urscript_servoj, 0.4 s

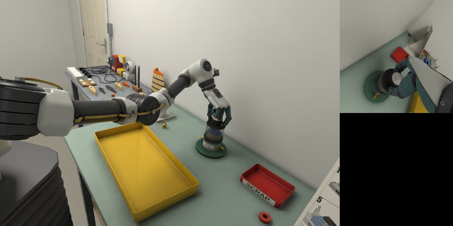R joints 67 28 39 -26 -106 86, 514 -599 151, 0 0 -100, -48 -88 0, 45, tips 15 17 124, 24 76 125, 7 78 126, -10 40 66, -21 39 59. Torso joints 319. Base. Camera -242 -536 552, 87 16 -47, 22 -97 8
servoj([1.1742, 0.4872, 0.6873, -0.4621, -1.8518, 1.4930])
rq_move(134)
set_thumb([0.015, 0.017, 0.124])
set_index([0.024, 0.076, 0.125])
set_middle([0.007, 0.078, 0.126])
set_ring([-0.010, 0.040, 0.066])
set_little([-0.021, 0.039, 0.059])
set_torso([0.319])
set_base([0.000, 0.000, 0.0000])

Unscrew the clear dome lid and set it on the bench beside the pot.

servoj([1.2002, 0.4830, 0.6410, -0.4725, -1.8556, 1.5356])
rq_move(187)
set_thumb([0.015, 0.025, 0.124])
set_index([0.023, 0.073, 0.125])
set_middle([0.007, 0.072, 0.126])
set_base([0.000, 0.000, 0.0001])
